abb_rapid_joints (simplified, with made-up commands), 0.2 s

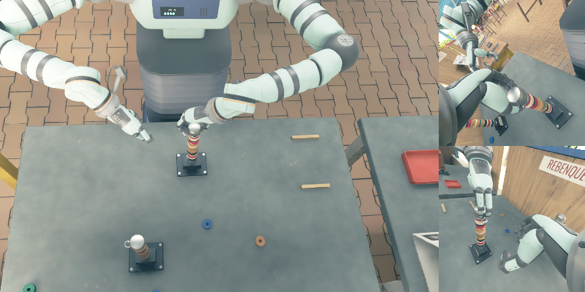R joints 64 75 -54 123 102 -53 57, 435 -123 273, -22 41 -88, 88 48 0, 28, tips 13 11 90, 13 67 92, 5 37 63. L joints 90 50 -75 103 128 -63 -14, 433 7 265, 1 1 -100, 12 99 1, 31, tips 13 -19 104, 20 -63 105, 6 -62 105. Torso joints 263. Base. Camera 899 -54 1142, -42 13 -90, 9 99 10
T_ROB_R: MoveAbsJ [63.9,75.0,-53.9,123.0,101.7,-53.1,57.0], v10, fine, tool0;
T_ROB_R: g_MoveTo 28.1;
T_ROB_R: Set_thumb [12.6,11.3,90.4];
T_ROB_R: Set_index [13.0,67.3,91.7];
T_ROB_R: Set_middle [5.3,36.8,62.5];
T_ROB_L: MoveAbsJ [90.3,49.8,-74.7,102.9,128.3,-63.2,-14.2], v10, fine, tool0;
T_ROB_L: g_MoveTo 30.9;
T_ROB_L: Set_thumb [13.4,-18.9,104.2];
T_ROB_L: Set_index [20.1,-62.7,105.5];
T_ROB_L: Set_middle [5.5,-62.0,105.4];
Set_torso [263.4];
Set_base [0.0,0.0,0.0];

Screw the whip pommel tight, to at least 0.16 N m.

T_ROB_R: MoveAbsJ [64.0,75.0,-54.0,123.0,101.7,-53.1,57.1], v10, fine, tool0;
T_ROB_R: g_MoveTo 28.9;
T_ROB_R: Set_thumb [12.5,11.1,90.3];
T_ROB_R: Set_index [13.1,67.0,91.7];
T_ROB_R: Set_middle [5.3,37.1,62.3];
T_ROB_L: MoveAbsJ [88.5,42.1,-70.4,90.0,147.3,-85.2,-37.6], v300, fine, tool0;
T_ROB_L: g_MoveTo 16.0;
T_ROB_L: Set_thumb [13.1,-28.3,102.3];
T_ROB_L: Set_index [19.3,-55.4,104.3];
T_ROB_L: Set_middle [5.5,-55.1,103.2];
Set_base [0.1,0.0,0.0];
